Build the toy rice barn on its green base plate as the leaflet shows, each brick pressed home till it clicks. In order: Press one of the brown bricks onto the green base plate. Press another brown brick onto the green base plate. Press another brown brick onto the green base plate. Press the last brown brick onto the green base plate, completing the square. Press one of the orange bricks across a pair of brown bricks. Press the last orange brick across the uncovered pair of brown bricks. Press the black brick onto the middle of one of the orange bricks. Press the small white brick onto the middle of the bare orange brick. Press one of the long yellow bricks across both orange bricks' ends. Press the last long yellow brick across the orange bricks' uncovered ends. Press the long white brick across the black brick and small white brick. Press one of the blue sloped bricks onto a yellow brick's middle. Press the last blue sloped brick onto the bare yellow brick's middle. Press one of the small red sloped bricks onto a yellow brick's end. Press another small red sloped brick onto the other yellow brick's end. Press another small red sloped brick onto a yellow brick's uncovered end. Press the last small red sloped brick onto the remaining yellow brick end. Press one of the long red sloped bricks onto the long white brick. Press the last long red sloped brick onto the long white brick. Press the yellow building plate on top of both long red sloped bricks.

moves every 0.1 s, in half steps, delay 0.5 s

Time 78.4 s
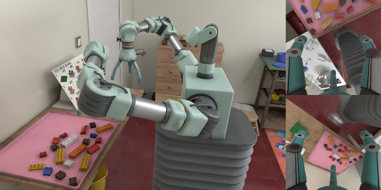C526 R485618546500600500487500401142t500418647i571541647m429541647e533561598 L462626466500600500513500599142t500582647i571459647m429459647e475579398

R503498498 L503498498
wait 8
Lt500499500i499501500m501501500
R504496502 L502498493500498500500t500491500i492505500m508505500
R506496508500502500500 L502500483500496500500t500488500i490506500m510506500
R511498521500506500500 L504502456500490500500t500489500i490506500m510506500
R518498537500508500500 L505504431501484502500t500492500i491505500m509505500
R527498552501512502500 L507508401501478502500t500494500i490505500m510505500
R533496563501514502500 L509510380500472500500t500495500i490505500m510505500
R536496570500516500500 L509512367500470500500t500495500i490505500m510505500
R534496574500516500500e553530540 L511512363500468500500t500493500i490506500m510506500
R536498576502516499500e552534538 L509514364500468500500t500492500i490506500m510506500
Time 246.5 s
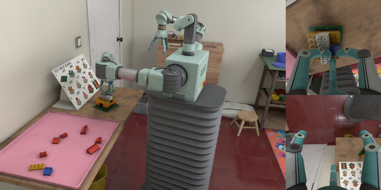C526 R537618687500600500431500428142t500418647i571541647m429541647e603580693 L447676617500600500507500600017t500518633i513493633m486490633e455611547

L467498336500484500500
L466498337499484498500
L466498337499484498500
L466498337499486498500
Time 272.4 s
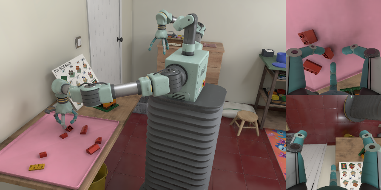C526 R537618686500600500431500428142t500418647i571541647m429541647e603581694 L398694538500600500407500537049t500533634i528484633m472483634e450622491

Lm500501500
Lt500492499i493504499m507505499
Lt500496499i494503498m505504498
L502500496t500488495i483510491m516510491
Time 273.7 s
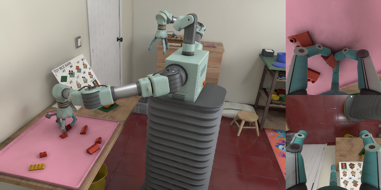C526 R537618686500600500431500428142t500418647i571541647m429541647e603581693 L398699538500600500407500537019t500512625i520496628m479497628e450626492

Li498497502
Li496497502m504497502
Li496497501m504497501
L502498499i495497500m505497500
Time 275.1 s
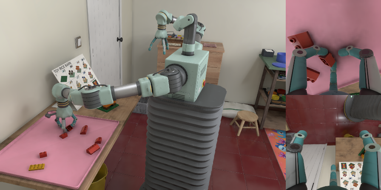C526 R537618687500600500431500428142t500418647i571541647m429541647e603581694 L398699538500600500407500537032t500522633i522488634m478488634e450626493

L520426447500528500500i491501496m509501496
L527422416500542500500i491502496
L534424396502554499500i490502495m509502495
L538432385502560499500m510502495
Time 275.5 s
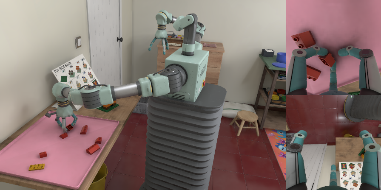C526 R537618687500600500431500428142t500418647i571541647m429541647e603581694 L398697537500600500407500537032t500522633i521487634m479487634e450625491

L539442384500562497500i490502495
L535460398499554498500
L528478415499546498500i489503495m511502495
L520494444500532500500
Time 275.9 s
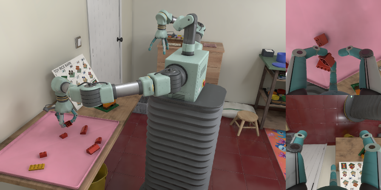C526 R537618687500600500431500428142t500418647i571541647m429541647e603581693 L401685528499600500415499553032t500522633i521487634m479487634e452618482

L512506466500520500500
L508508484i488502494m511502494
L504508492i488502494m512502494
hold
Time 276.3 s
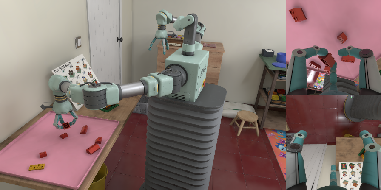C526 R537618686500600500431500428142t500418647i571541647m429541647e603581694 L407676509500600500438500579031t500522633i521488633m479488633e459611464

L502500499504500502500i487502494
L504498499509500505500
L503500498517500512500m513502494
L505500496526500518500
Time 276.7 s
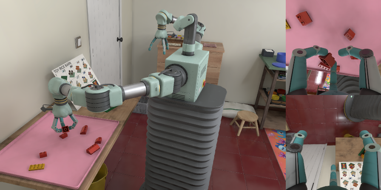C526 R537618686500600500431500428142t500418647i571541647m429541647e603580694 L409677503500600500448500585031t500522633i521489633m479489633e463610458

L504502495534500522500i486502494
L504502495538500524500m514502494
L504504495539500525500
L505504496539500525500
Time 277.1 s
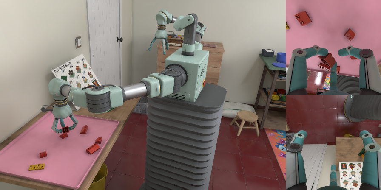C526 R536618686500600500431500428142t500418647i571541647m429541647e603580694 L409677503498600503448496585031t500522633i521489633m479489633e464611457

L505506496539500525500i485502493
L505508496541500527500m515502494
L505510496541500527500
L505512496541500527500i484503493m515502493
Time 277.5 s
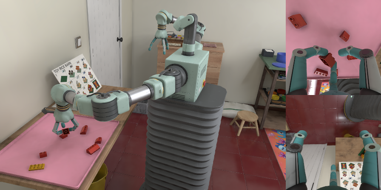C526 R537618686500600500431500428142t500418647i571541647m429541647e603580693 L409678503487597522450474583030t500522633i521489633m479489633e471614448

L505512496541500527500
L502514496539500525500m516502493
L502514496538498524500m516502492
L500514497535498523500i484502492
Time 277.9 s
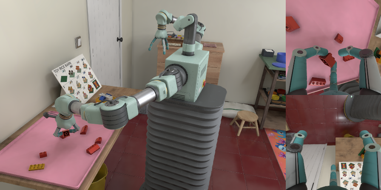C526 R537618686500600500431500428142t500418647i571541647m429541647e603580693 L409680503474586544455449573030t500522633i521489633m479489633e481616439

L503516498533498520500i483502492
L502516496531500521500
L503518498534500522500m517502492e507544502
L502520499537500525500i483502491e509560505
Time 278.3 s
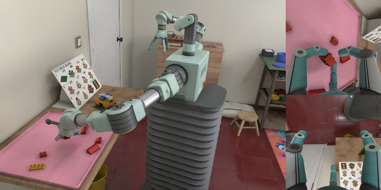C526 R537618686500600500431500428142t500418647i571541647m429541647e603580694 L409682503463568563465427559030t500522633i521489633m479489633e488617434

L502522499539498525500m517502491
L503524498537498525500
L502522496533498523500i482502491m518502491
L503518498526500518500
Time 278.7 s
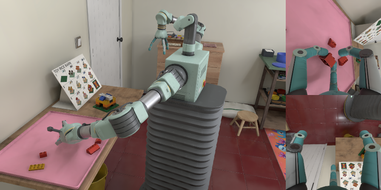C526 R537618686500600500431500428142t500418647i571541647m429541647e603580694 L409684503456550574474414543030t500522633i521489633m479489633e491620433

L502512499517500512500m518502491
L503506500510500507500
Li482502490
Lm519502490
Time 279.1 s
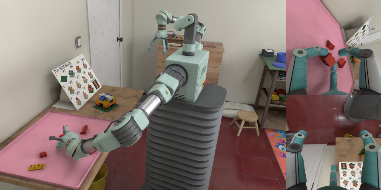C526 R537618686500600500431500428142t500418647i571541647m429541647e603580694 L409688503450527582486404522030t500522633i521489633m479489633e492630434

Li481502490
hold
hold
hold
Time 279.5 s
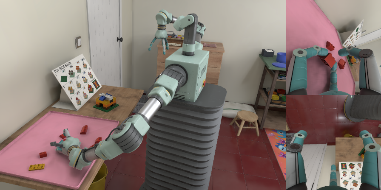C526 R536618686500600500431500428142t500418647i571541647m429541647e603580694 L409690503448514584492401512030t500522633i521489633m479489633e493639436

Lt500507500i487498491m513498491
Lt500511502i491495494m509495494
Li493494495m507494495
Li494495497m506494497
Li495496498m505495498
Li496497499m503495499
Li497497500m502495500
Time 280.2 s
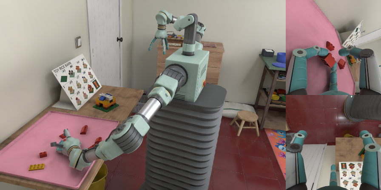C526 R537618686500600500431500428142t500418647i571541647m429541647e603580694 L409690503448514584493401512033t500526633i521488632m479488632e493640436

Li498497501m500495501
Li499497501m500495501
Li500497502m499496502
Li501497502m497499502
Li502497502m497500502
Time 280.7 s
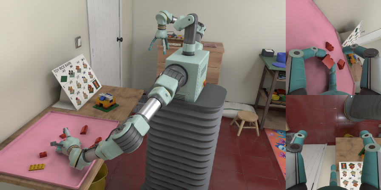C526 R537618686500600500431500428142t500418647i571541647m429541647e603580694 L408689503448514585493401512042t500533635i522483631m479484631e493639436

Li502498501m496501501
Li504501501m496501501
L503496498m497499500
L504496495i503500500m497502500
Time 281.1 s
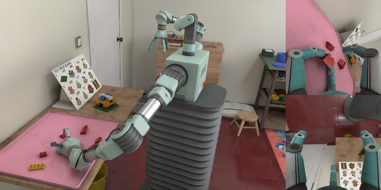C526 R536618686500600500431500428142t500418647i571541647m429541647e603580694 L409690503448514584493401512046t500533635i523481632m478480632e493640436

L507494490i503501500
L511494484i502502500m499503500
L516492478
L521492474
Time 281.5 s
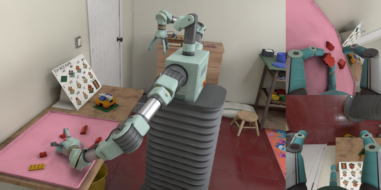C526 R537618686500600500431500428142t500418647i571541647m429541647e603580694 L409690503449514585493401512049t500533635i525480634m474481634e493640436

L524492469
L523492467
L519492473t500499499i499501499m501501499
L512492483497500500500t500495498i494504498m506504498
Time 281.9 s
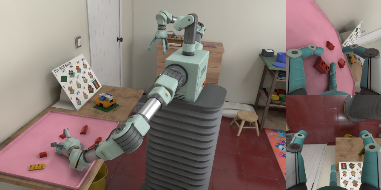C526 R537618686500600500431500428142t500418647i571541647m429541647e603580694 L409690502448514584492401512051t500533635i529482635m471482634e494639436

L507492492493500498500t500498499i499501500m501501500
L504490499485500491500t500495498i493504497m507504497
L502488503479500486500t500501499i501500499m499499499
L501482502470500480500
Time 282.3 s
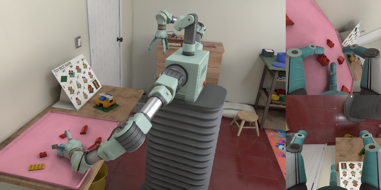C526 R537618686500600500431500428142t500418647i571541647m429541647e603580694 L413689497448514584492401512051t500533635i529483635m471483634e496636433

L502480503465500477500
L503478500461500475500
L503478500462500476500
L500480500466500478500
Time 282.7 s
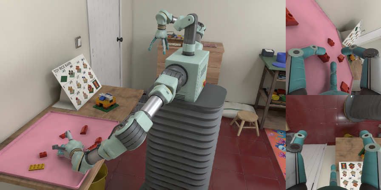C526 R537618686500600500431500428142t500418647i571541647m429541647e603580694 L414688495449518584491402515043t500530633i526485634m474485633e496632432

L500482500469500479500
L500482500470500480500
L501482502469500479500
L501484502467500480500
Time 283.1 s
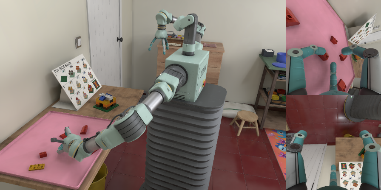C526 R537618686500600500431501428142t500418647i571541647m429541647e603580694 L414686495452540578479408534045t500531632i527485633m474485632e496621430

L500484500465498477500
L499484498462498476500
L499482498459498476500
L498482501459500476500
